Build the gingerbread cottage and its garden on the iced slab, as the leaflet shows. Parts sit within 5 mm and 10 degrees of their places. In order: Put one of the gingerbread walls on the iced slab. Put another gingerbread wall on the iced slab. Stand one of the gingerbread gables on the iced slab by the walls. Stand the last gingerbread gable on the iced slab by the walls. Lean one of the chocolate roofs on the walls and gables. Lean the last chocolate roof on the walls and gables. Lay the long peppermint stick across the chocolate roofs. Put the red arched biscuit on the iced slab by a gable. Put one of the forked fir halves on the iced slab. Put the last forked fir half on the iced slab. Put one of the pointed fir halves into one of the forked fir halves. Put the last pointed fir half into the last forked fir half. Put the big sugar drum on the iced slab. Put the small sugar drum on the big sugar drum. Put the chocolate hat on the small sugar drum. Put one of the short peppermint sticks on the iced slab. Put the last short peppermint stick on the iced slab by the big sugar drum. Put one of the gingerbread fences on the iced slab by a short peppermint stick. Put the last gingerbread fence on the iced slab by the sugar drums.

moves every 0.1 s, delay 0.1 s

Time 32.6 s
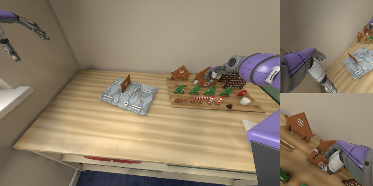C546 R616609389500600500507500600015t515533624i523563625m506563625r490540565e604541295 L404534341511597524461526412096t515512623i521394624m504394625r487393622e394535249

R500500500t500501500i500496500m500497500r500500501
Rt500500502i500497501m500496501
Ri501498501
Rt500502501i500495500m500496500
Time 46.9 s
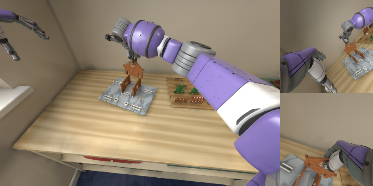C546 R487576393500600502539499592003t515538624i523556625m506556625r490542556e538537323 L404533341511597524461526412096t515512623i521394624m504394625r487393622e394535249

R500508499501500500500
R500514500
R500518501
R500518500
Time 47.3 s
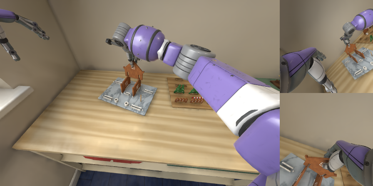C546 R487580392500600503539497592003t515538624i523556625m506556625r490542556e539539323 L404533341511597524461526412096t515512623i521394624m504394625r487393622e394535249

R500516500
R500512500
R500509500
R500507500
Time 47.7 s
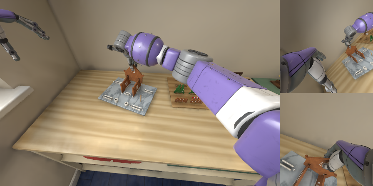C546 R487587392500600503539497592003t515538624i523556625m506556625r490542556e539542322 L404533341511597524461526412096t515512623i521394624m504394625r487393622e394535249

R500507500
R500507500
R500505500
hold
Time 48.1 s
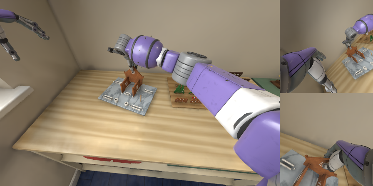C546 R487590393500600503539497592003t515538624i523556625m506556625r490542556e539544322 L404533341511597524461526412096t515512623i521394624m504394625r487393622e394535249

hold
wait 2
R500508500
R500516500
R500518499
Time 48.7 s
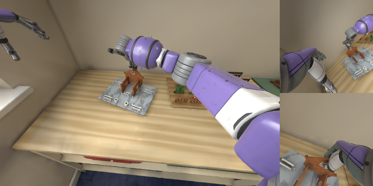C546 R487591393500600503539497592003t515538624i523556625m506556625r490542556e539545322 L404533341511597524461526412096t515512623i521394624m504394625r487393622e394535249

R500513500t501510497i499495498m499495498r500501500
R500508500t500503499i500498499m500498499
Rt500499500i500501500m500501500r500499500
Rt500499500i500501500m500501500r500499500
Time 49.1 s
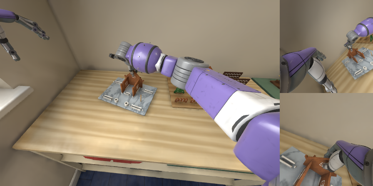C546 R487597392500600503539497592003t515537624i523556625m506556625r490543556e538548321 L404533341511597524461526412096t515512623i521394624m504394625r487393622e394535249

Rt500498500i500502500m500502500
Rt500498500i500503500m500503500
Rt500495500i500506500m500506500r500500502
Rr500499505
Rr500498506
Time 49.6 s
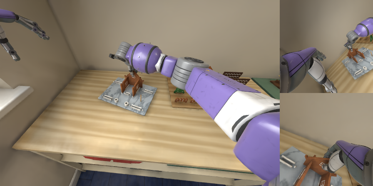C546 R487597392500600503539497592010t515534624i523559625m506559625r490542556e538548321 L404533341511597524461526412096t515512623i521394624m504394625r487393622e394535249

Rt500498500r500498506
R500498500r500500505
R500491500
R500482500r500500502e502488503
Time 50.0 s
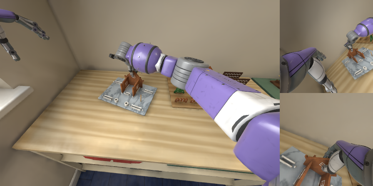C546 R487597392500600503539497592018t515530624i523564626m506563625r490540564e538548321 L404533341511597524461526412096t515512623i521394624m504394625r487393622e394535249

R500473500
R500469500r500500501
R500473500
R500478500
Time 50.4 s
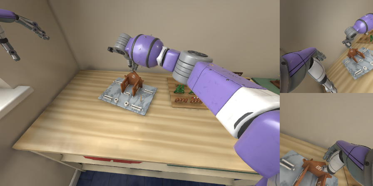C546 R487589392500600503539497592018t515530624i523564626m506563625r490540566e539542323 L404533341511597524461526412096t515512623i521394624m504394625r487393622e394535249

R500489500
hold
hold
hold
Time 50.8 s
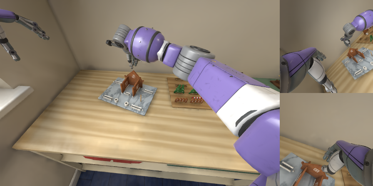C546 R487581392500600503539497592018t515530624i523564626m506563625r490540566e539540323 L404533341511597524461526412096t515512623i521394624m504394625r487393622e394535249

B499499502
B495494506
B490487513
B485480520
B481474527
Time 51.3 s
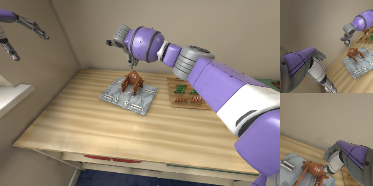C546 R487581392500600503539497592018t515530624i523564626m506563625r490540566e540540323 L404533341511597524461526412096t515512623i521394624m504394625r487393622e395535249

B477469531
B475465535
B474464536
B475465536
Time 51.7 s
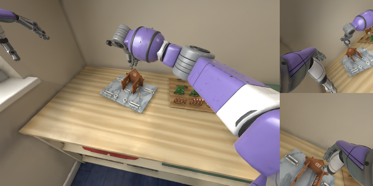C546 R487581392500600503539497592018t515530624i523564626m506563625r490540566e539540323 L404533341511597524461526412096t515512623i521394624m504394625r487393622e394535249

B476466534
B477469532
B481474527
B485479522
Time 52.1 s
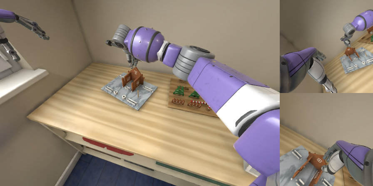C546 R487581392500600503539497592018t515530624i523564626m506563625r490540566e539540323 L404533341511597524461526412096t515512623i521394624m504394625r487393622e395535248

B489486515
B494493508
hold
hold
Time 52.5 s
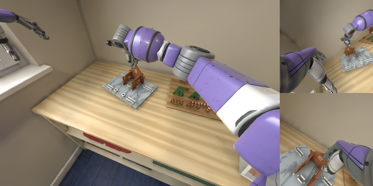C546 R487581392500600503539497592018t515530624i523564626m506563625r490540566e538540323 L404533341511597524461526412096t515512623i521394624m504394625r487393622e393535249

hold
hold
hold
hold
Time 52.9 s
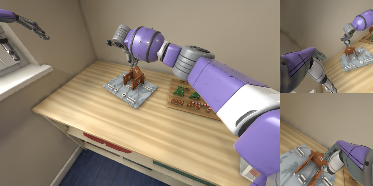C546 R487581392500600503539497592018t515530624i523564626m506563625r490540566e539540323 L404533341511597524461526412096t515512623i521394624m504394625r487393622e394535249

hold
R510500500t500497500i500503500m500503500
R523500499t500496500i500504500m500504500
R538500498500499500500t500497500
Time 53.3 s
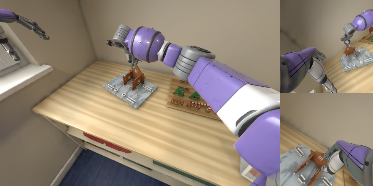C546 R489581392500600503539497592019t515529624i523564626m506564625r490540566e541540323 L404533341511597524461526412096t515512623i521394624m504394625r487393622e394535249

R547500498
R554501498499499500500
R555501498e550498490
R556501498499499500500
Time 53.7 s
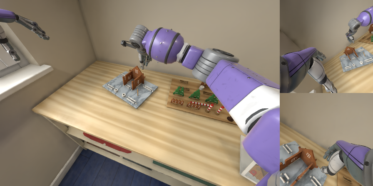C546 R507581392500600503538497593026t515526624i523567626m506567625r490540566e558542322 L404533341511597524461526412096t515512623i521394624m504394625r487393622e394535249

R556500498
R555500498499499500500
R555500498
R556500498499499500500
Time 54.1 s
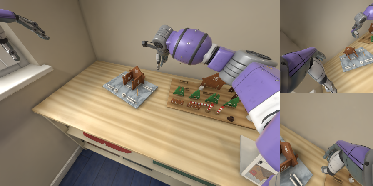C546 R531582391500600502537498593026t515526624i523568626m506567625r490540566e578541315 L404533341511597524461526412096t515512623i521394624m504394625r487393622e394535249

R555501498
R556500498e533491477
R555500498500499500500e530489477
R556500498
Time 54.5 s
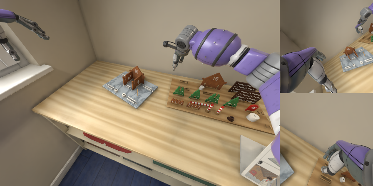C546 R551582390500600502536498593026t515526624i523568626m506567625r490540566e593538307 L404533341511597524461526412096t515512623i521394624m504394625r487393622e394535249

R555501498499499500500
R555500498
R555500498500499500500
R555500498500499500500
